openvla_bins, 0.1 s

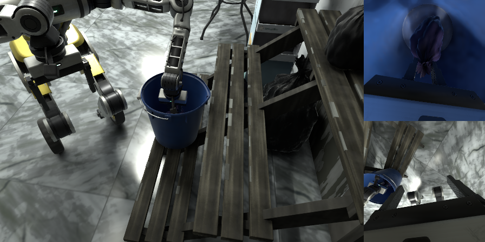R -288 -64 650, 0 68 73, -82 43 -39, 110. L -29 -55 1119, 6 43 90, -99 -12 12, 33. Camera 942, 0 -68 -73

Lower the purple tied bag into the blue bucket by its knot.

128 128 128 128 128 128 255 128 129 129 129 128 128 55
